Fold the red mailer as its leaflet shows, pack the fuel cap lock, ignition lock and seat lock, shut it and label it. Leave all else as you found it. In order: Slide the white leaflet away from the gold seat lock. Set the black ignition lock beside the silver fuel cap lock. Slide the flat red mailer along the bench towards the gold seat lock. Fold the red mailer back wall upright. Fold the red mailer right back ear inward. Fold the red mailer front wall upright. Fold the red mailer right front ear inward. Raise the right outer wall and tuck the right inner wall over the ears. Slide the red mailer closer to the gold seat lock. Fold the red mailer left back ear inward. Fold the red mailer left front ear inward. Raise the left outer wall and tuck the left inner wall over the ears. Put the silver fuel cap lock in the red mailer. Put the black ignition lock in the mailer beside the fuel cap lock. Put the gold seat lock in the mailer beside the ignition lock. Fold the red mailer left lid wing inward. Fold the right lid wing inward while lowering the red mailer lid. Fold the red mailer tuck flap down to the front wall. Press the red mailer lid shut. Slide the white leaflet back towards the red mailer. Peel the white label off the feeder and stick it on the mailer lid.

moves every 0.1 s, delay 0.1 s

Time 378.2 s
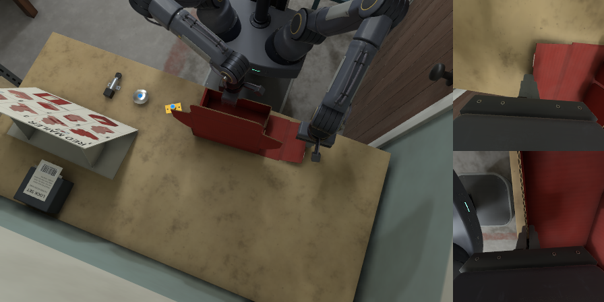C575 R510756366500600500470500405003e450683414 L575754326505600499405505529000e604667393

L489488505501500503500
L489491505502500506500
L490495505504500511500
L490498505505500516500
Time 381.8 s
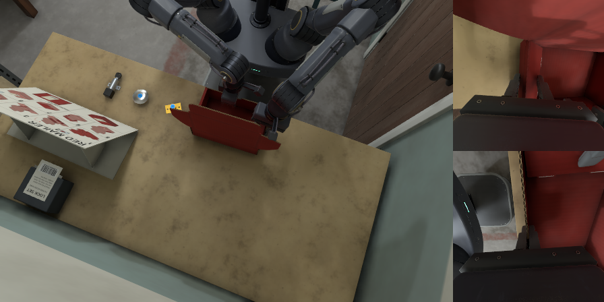C575 R509756366499600500469500405003e450683414 L533752336479597487407484532033e598665393

L501507492481497497482
L501501493484497498500
L503501493486497500500
L505502493489499503491
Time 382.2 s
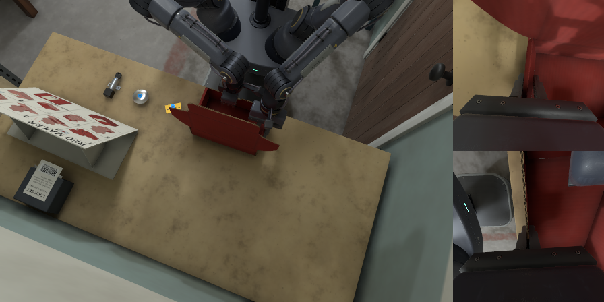C575 R509756366499600500469500405003e450683414 L533755333487590459405500530018e595662398

L505503495494499502491
L504502497497499500493
L503502497499499499494
L503502498499498500495
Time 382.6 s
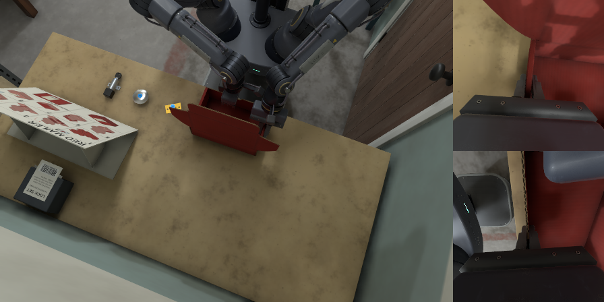C575 R509756366500600500469500405003e450683414 L534755332484587453405499531010e595661400

L502502498499498500495
L502501498499498499495
hold
L502501498
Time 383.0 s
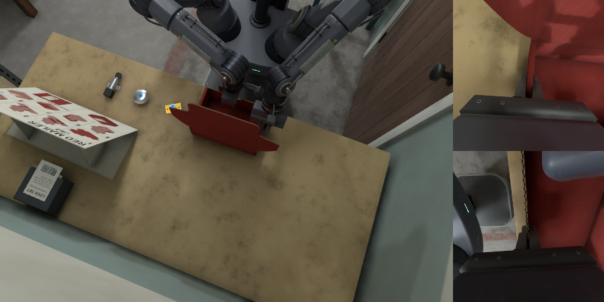C575 R509756366500600500469500405003e450683414 L534755332484587453405499532009e595661400

hold
hold
hold
hold
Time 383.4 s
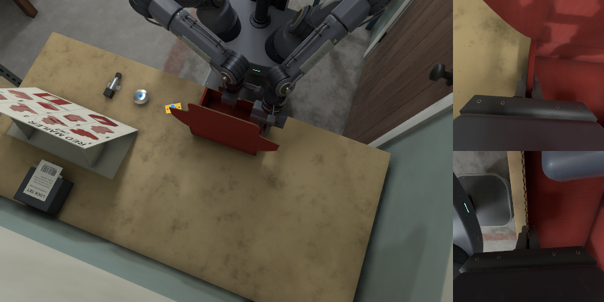C575 R509756366500600500469500405003e450683414 L534755332484587453405500532009e595661400

L500504496498498499508
L499508495497498498500
L497511493497499497500
L496515492497499497500
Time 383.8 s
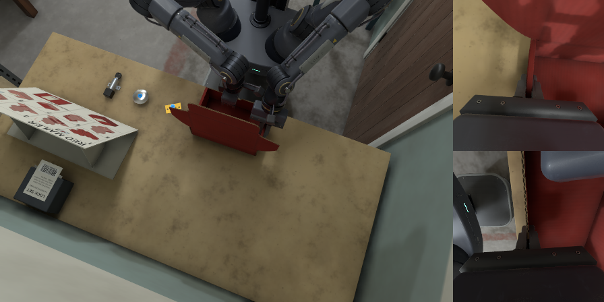C575 R509756366500600500469500405003e450683414 L534755332484586452405501532009e595661399

L497517493498497496508
L498514497499498498508
L498513497498498499508
L498512497498499499508
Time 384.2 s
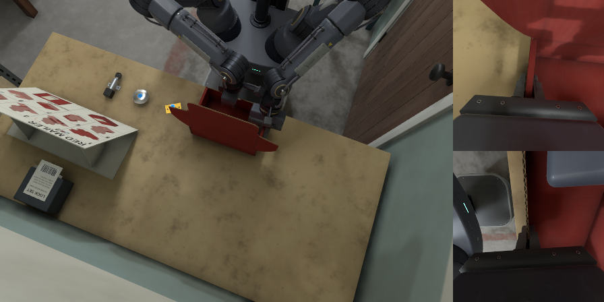C575 R509756366500600500469500405004e450683414 L534758331486586451405503532012e593662396

L498512497
L498512496497498499511
L499511496496497497500
L500511496495495495500
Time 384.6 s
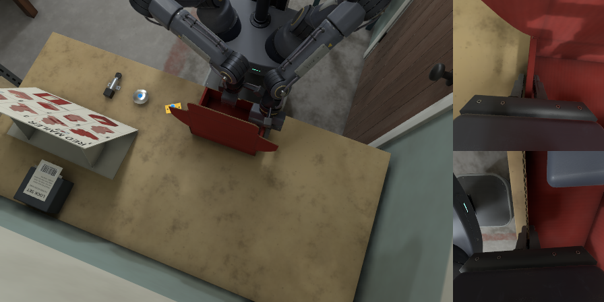C575 R509756366500600500469500405004e450683414 L534759331486587452405503533024e593662396

L500512496495494494500
L499512496495494494500
hold
L497512496495497497500
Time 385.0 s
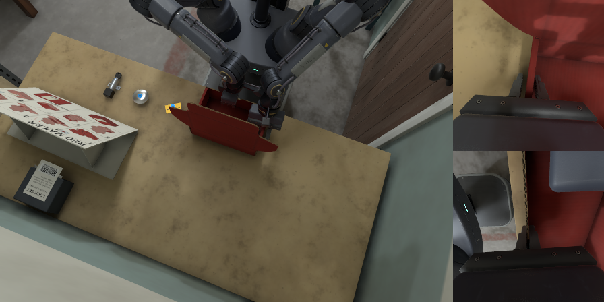C575 R509756366500600500469500405004e450683414 L535759330493587451405509529023e591662395

hold
L498511497
hold
hold
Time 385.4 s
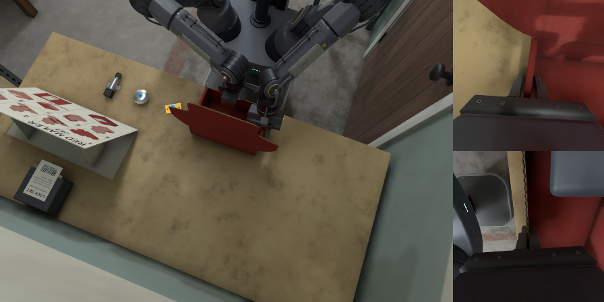C575 R509756366499600500469500405003e450683414 L534759330495586450405511529023e590662395

R502503502501498500523
hold
hold
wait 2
L500511497
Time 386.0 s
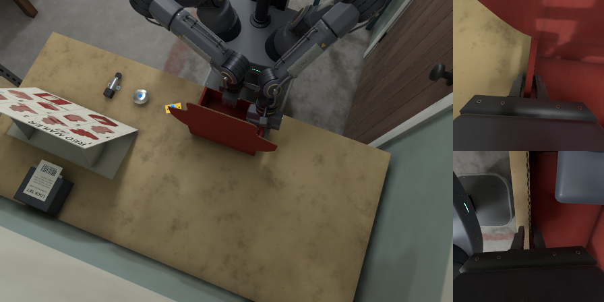C575 R510757366500600501470500405027e450683413 L534759330495586450405511529023e589662395

R499495500 L500509497497498500504
R499487500 L499505497498499501500
R499474500 L499495499498501503500
R500460501 L500482502499503506500
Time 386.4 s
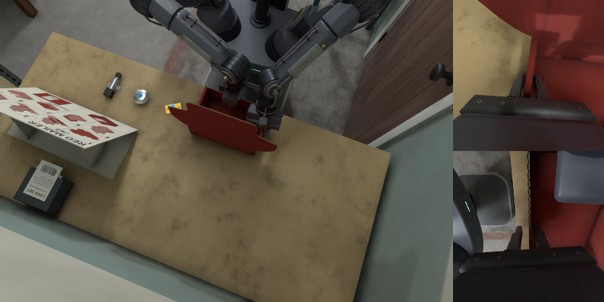C575 R510754366500600501471500404026e450683414 L534759330494587451405510529027e590662395

R493454502499505500540 L503466508503504506500
R481459504499512500540 L507455515509503503500
R465473504500521500540e487489524 L512454519515502498500
R452487504501530500540e482491528 L519457521519501494500
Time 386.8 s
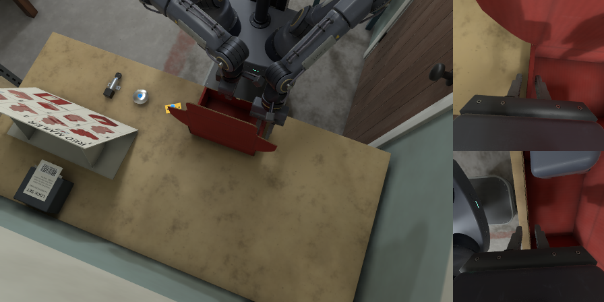C575 R504736367500600500459500409030e449675424 L535744334486591460406501534027e599660405

R444497505500534500540e481491532 L530465525519501494500
R442499506500536500534e484491534 L542477530515501495500
R444499506500535500500e488493530 L550487531511500496500
R444499505500535500500 L552491531510500496500
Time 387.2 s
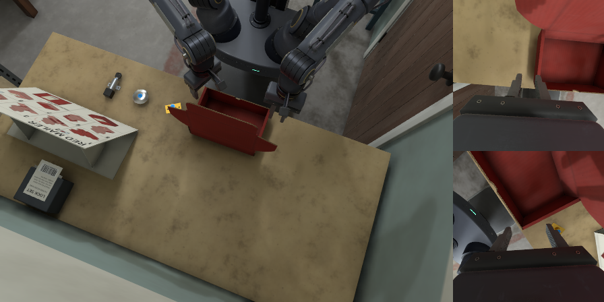C575 R484734368500600500424500435080e443672435 L547732343493598481407500536027e603659412

R442499505500535501500 L553491531510500496500
R442499506500535501500 L553491532509501496500
R444500505500535500500 L545492527508501497500
R443502505500536500500 L534494521506500497500
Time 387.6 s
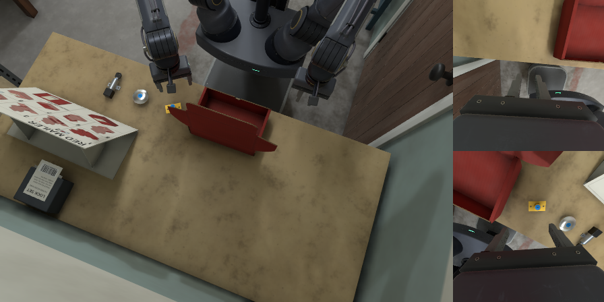C575 R460733370500600500402500480086e440670446 L568728356497600494407500536027e608658428

R443507505500536500500 L520497512504500498500
R447512505500534500500e491505506 L509499505
R454514505500530501500e491506503
R468512504500521501500
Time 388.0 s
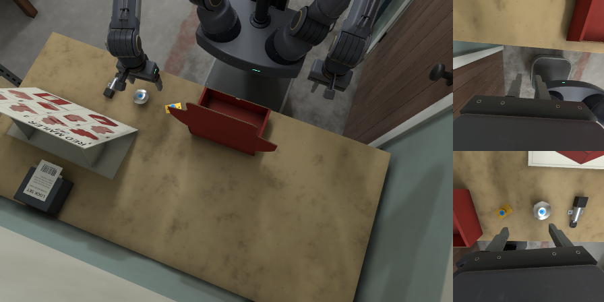C575 R435736372501600500406501533086e437670450 L578726362500600500407500537027e609659434

R481507502499513501500
hold
R499500501500501500500
hold
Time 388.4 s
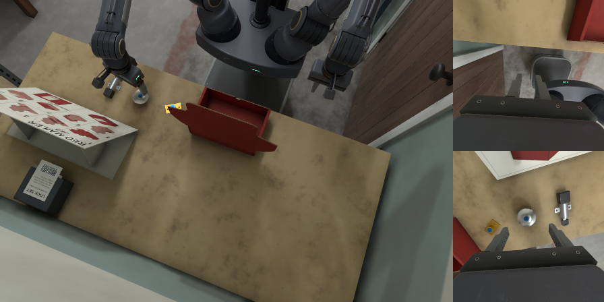C575 R426740373500600500415500553086e436672450 L578726362500600500407500537027e609659434

hold
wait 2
R502500500 L501500500
R503500500 L502500500
hold
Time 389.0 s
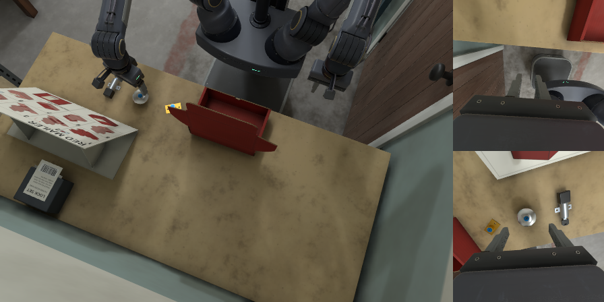C575 R426740373500600500415500553086e436672450 L578726361500600500407500537027e609659433

hold
R500499501
R500501501
R501507501 L500500501
R501517500
R502529499500499500500
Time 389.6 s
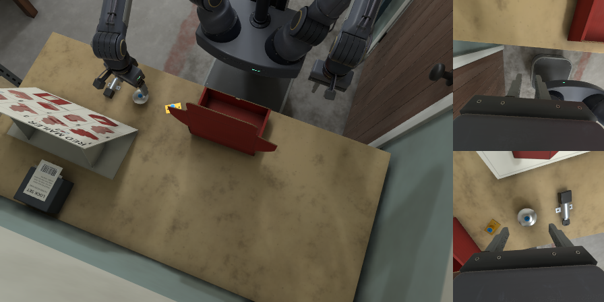C575 R427742373500600500415500553086e435672449 L579727361500600500407500537027e609659434

R502536499
R502535500
R501528501
R500519501
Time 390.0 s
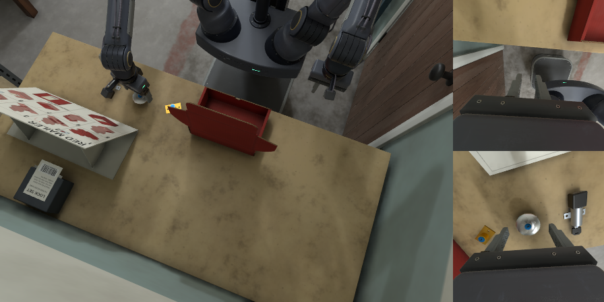C575 R427755372500600500415500552086e433674447 L578727361500600500407500537027e609659434

R500511500
R500504500
hold
hold
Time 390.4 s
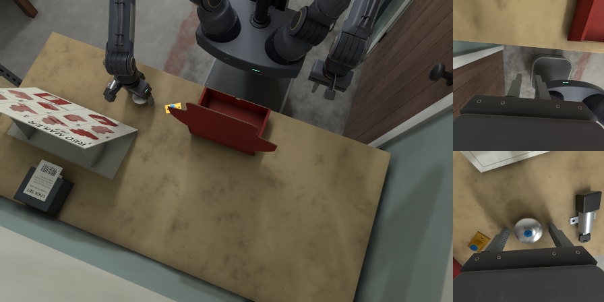C575 R427761372500600500415500552086e432676446 L578727361500600500407500537027e609659434

R501499501500500500460
R501499501500500500460
R500499501500500500460
hold
R500499501500500500460
R501499501500500500460
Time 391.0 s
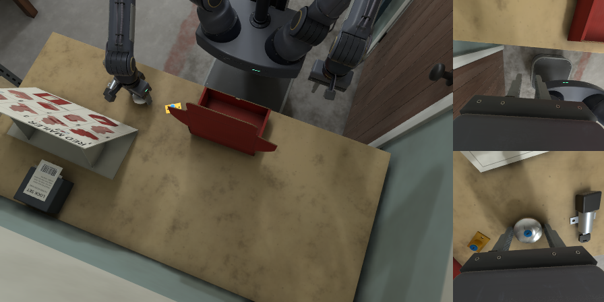C575 R427761372501600500415500552057e432676446 L578727361500600500407500537027e609659434

R501499501500500500490
R500499500499500500490
R500499500499500500490
hold
hold
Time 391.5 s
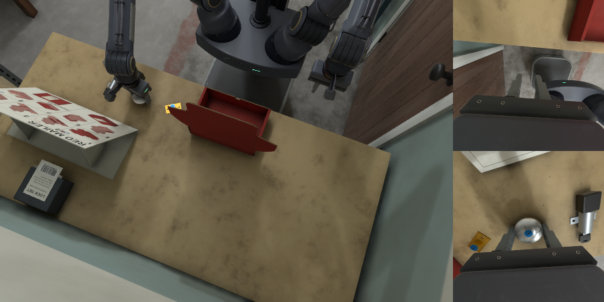C575 R427761372501600500415501552057e432676446 L578727361500600500407500537027e609659434

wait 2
R501490501
R500479501
R500463501e505494507
R502452500e506492507
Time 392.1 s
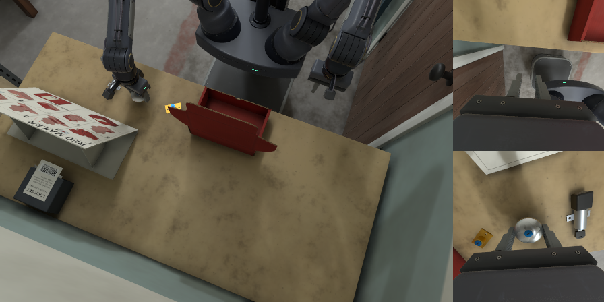C575 R427755372501600500415501552057e433675447 L578727361500600500407500537027e609659434

R510447498500497500500e509491504
R521453495501493500500
R538468490500489501500
R552485486500485500500
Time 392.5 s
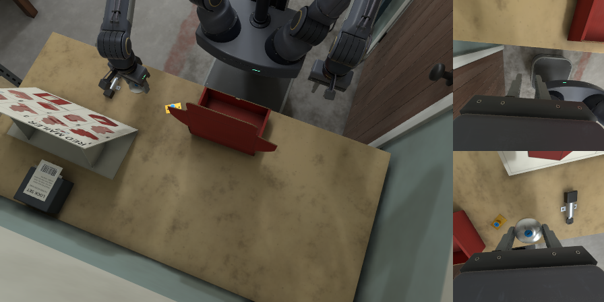C575 R436734370500600500410500544057e438671448 L578727361500600500407500537027e609659434

R561495484500482500500
R561499484500481500500
R562499484500481500500e509505473
R562499484500481500500e510507470
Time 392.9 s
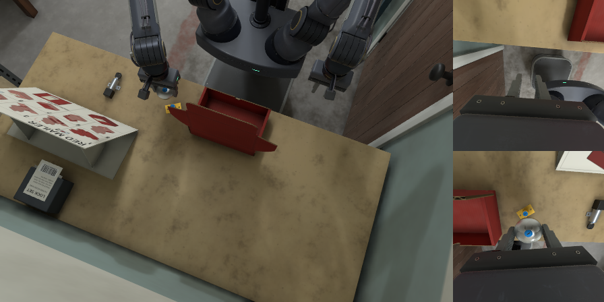C575 R461733362500600500402500518057e442671438 L578727361500600500407500537027e609659433

R563499484500482500500e514508467
R561500484499482499500
R557504484499483499500
R549509484500485500500
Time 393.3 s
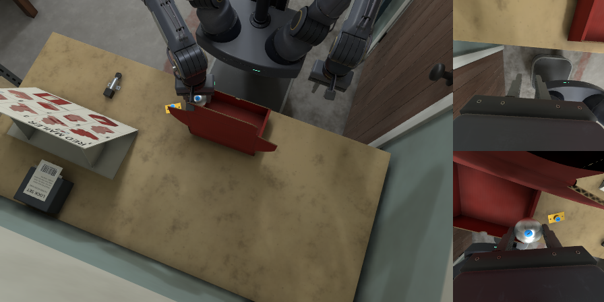C575 R487733355500600500400500492057e449675424 L579727361500600500407500537027e609659434

R529514488500491500500
R509516493
R499510498
hold
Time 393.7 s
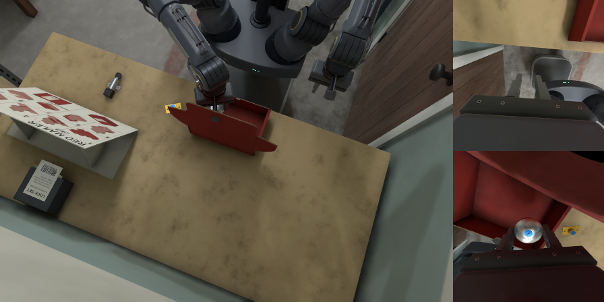C575 R495739351500600500401500484057e453678417 L579727361500600500407500537027e609659434

R499499501
R499499501500499500500
hold
hold
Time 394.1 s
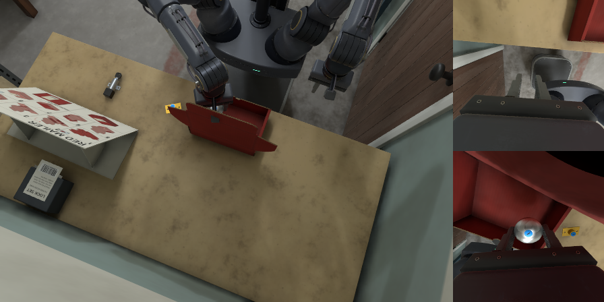C575 R495739351500600500401500483057e453678418 L579727361500600500407500537027e609659434

hold
hold
hold
R499498502
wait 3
R500511501
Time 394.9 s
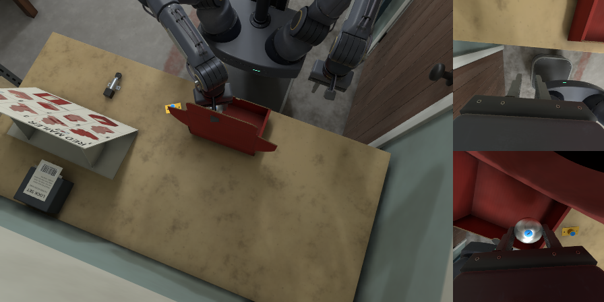C575 R494739351500600500401500483057e453678418 L579727361500600500407500537027e609659434

R500524501
R499533501e493510493
R499535501e493512492
R500531501
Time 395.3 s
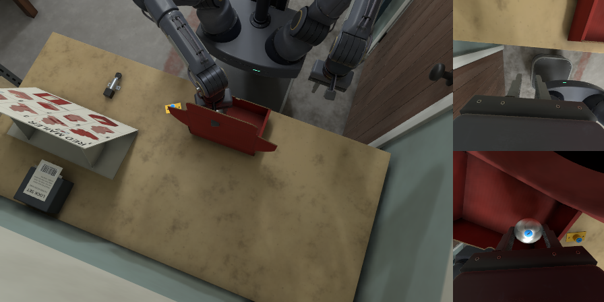C575 R494752351500600500401500483057e450681415 L579727361500600500407500537027e609659434

R500523501
R500514501
R500507501
R500502501
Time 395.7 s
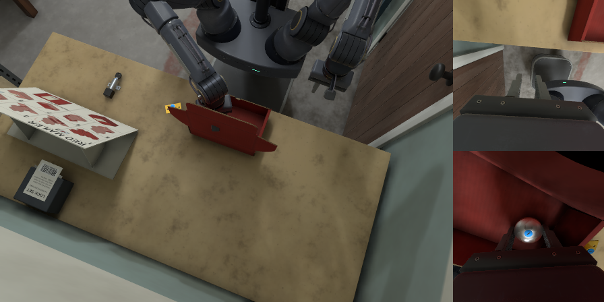C575 R494760351500600500401500483057e450683414 L579727361500600500407500537027e609659434

hold
hold
hold
R500499501500500500511
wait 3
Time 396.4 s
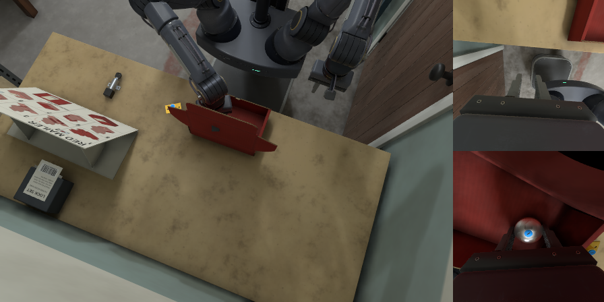C575 R494760352500600500401500483057e450683413 L579727361500600500407500537027e609659434

hold
hold
R500496501
R500491501
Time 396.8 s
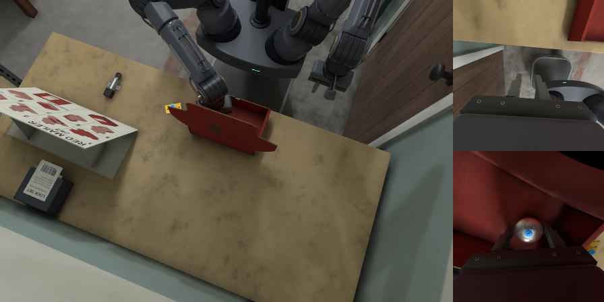C575 R494760352500600500401500483068e450683414 L579727361500600500407500537027e609659434

R500481501
R500468502
R500455505
R500448507500501500500e504487513
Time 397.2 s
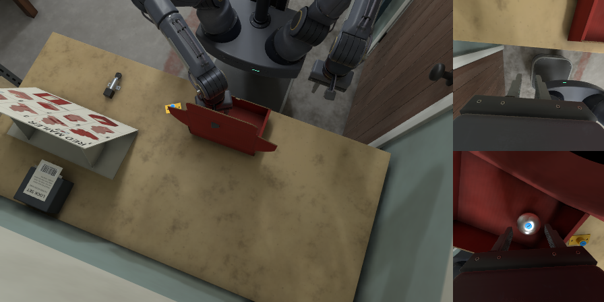C575 R494747352500600500401500483068e451679417 L579727361500600500407500537027e609659434

R487453510500503500482e497488517
R465469513500506500500e486489525
R447484516500508500500e479490531
R438494517500509500500e478493534
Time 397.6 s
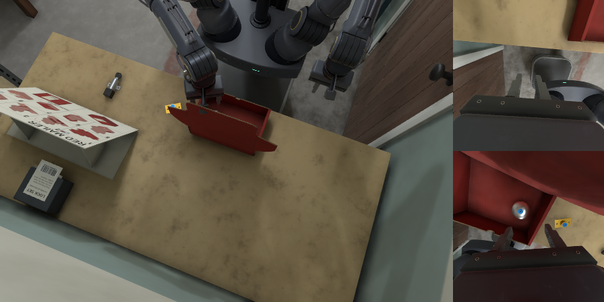C575 R485733356500600500401500489063e449675424 L579727361500600500407500537027e609659434

R436499517500510500500e480495533
R437500517500510500500
R436500517500510500500
R437500516501509501500
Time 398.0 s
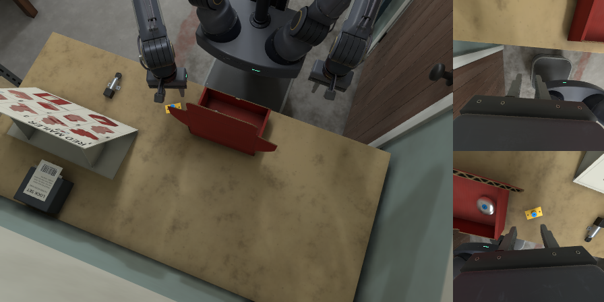C575 R458732363501600499400501503050e441672438 L578727361500600500407500537027e609659434

R436500516501510501500
R436500517500510500500
R437501517500510500500e488505514
R438503516500509501500e487507509
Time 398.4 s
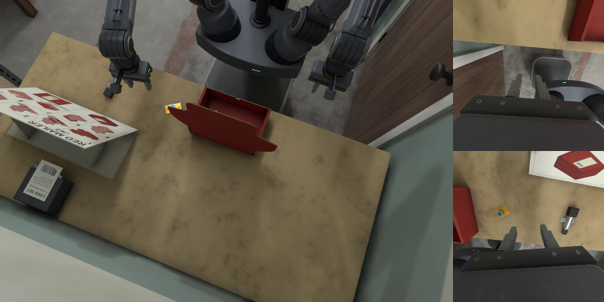C575 R431733370501600500402501518050e436672447 L578727361500600500407500537027e609659434

R440507515500509501500e487509506
R443513515500509500500
R451515513500508500500
R465512509500506501500
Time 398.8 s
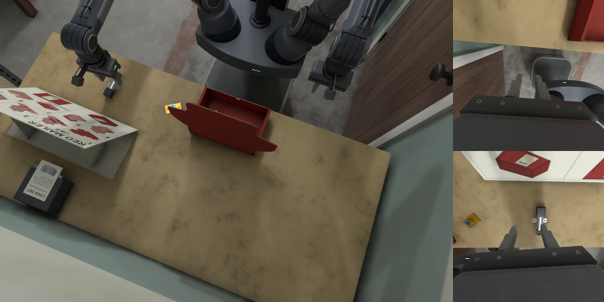C575 R403738377501600500405501532050e429677450 L578727361500600500407500537027e609659434

R481507506500504501500
R493502503
hold
hold
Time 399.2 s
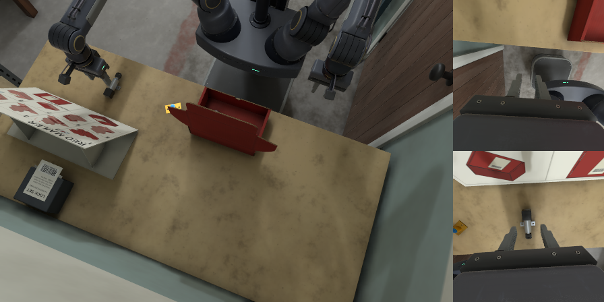C575 R398740378501600500406501535050e428678450 L578727361500600500407500537027e609659434

hold
hold
R502499500
hold
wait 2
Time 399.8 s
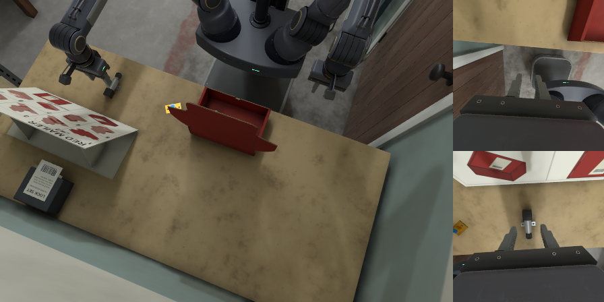C575 R399740378500600500406500535050e428678450 L578727361500600500407500537027e609659434

R501507500
R502516500
R502528500
R502534500
